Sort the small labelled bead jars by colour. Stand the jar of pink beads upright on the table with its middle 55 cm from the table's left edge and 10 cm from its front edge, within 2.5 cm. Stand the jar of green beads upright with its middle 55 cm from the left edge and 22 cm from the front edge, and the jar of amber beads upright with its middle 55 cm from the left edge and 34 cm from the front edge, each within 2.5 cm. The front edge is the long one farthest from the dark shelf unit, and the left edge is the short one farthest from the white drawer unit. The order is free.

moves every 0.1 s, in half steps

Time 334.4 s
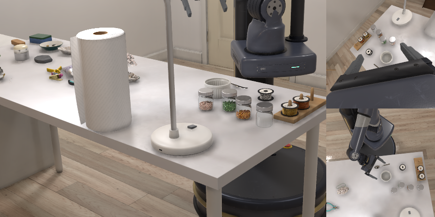C521 R531591687519565426402505479110e588511755

hold
R503506490
R509516474503502500500
R516532453507506501500
R523544433512508502500
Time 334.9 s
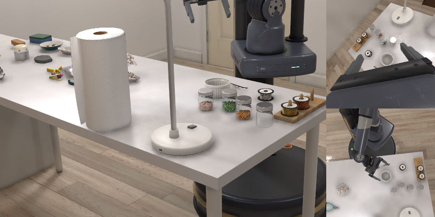C521 R533596679517568428402505482110e587511754

R525552421515508504500
R526554420517510504500
R527556418519514503500
R527558418520514504487
R526558420519514506500
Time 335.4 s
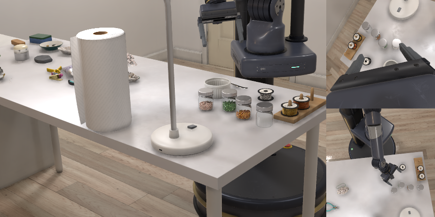C521 R541612657507580440400504493101e580512744

R525556421517514504480
R523558420519514503500
R523560420519512503486
R522562424516510503500
R520562430513510503500
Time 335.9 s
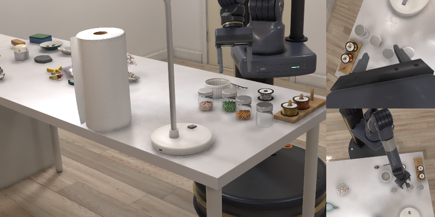C521 R547628636499589455400501506075e574519721

R515554442509506502500
R511544459504504501500
R505528478
R501514493
R498504499
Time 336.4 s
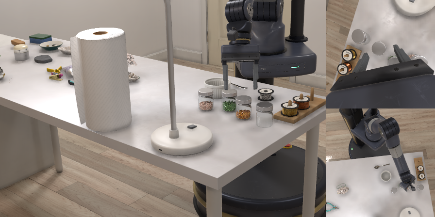C521 R549637628497591458400500508075e573526709

R499500502
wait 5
R500498503
hold
hold
R500500500
R504512498
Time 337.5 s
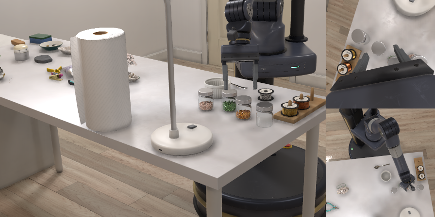C521 R549637628497590457400500508075e573526709

R510526495
R509534492
R505538488499498502500
R502538486
R500536484500500500500
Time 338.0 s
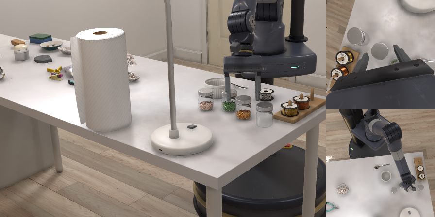C521 R550646625496590457400500508075e572530702

R500530487
R499522492
hold
R500502500
hold
R502498501500500500464
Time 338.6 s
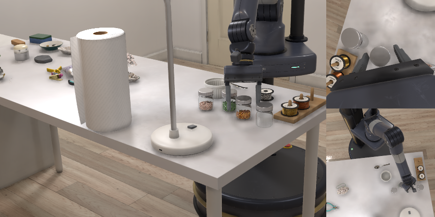C521 R550652623497590457400500508075e571534698

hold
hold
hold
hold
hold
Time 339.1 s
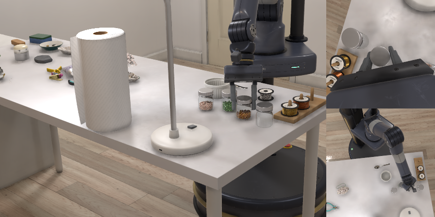C521 R550651623497590458400500508047e571534698

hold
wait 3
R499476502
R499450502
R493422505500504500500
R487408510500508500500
